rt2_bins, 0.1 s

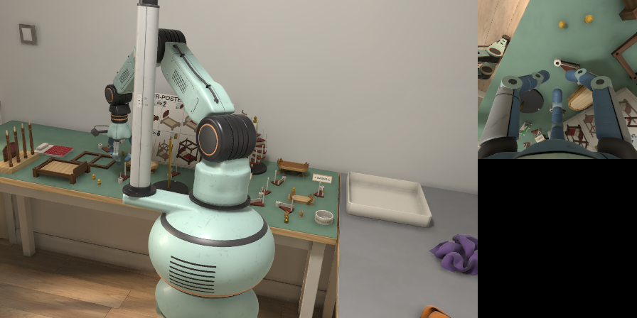R 333 496 100, 0 -1 -100, 97 23 0, 31, tips 0 -23 146, 21 12 147, -21 12 146. Base. Camera -1071 -282 795, 90 21 -39, 26 -96 8

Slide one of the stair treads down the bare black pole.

0 128 128 118 128 128 128 199 128 128 128 128 128 128 128 128 128 128 128 128
